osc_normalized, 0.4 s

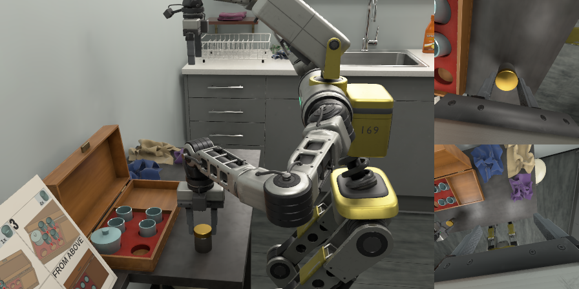R 439 -157 1181, 0 0 -100, 0 -100 0, 110. L 353 294 840, 0 0 -100, -100 -5 0, 46. Base. Camera 178 1212 1452, 13 -91 -38, -99 -13 -3

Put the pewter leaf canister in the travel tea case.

[0.000, 0.000, 0.000, 0.000, 0.000, 0.000, -1.00, 0.000, 0.002, 0.019, 0.000, 0.000, 0.000, 0.32, 0.000, 0.000, 0.000]
